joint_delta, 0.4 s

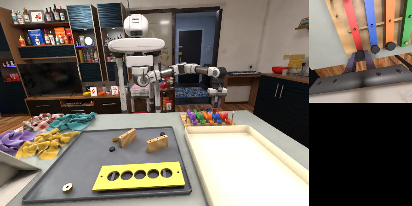R joints -101 100 92 92 80 88 24, 553 451 67, 0 -1 -100, -24 -97 1, 24. Torso joints 555. Base. Camera 1324 -146 411, -92 21 -33, 23 97 -4

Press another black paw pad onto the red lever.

R499494506504506493498476
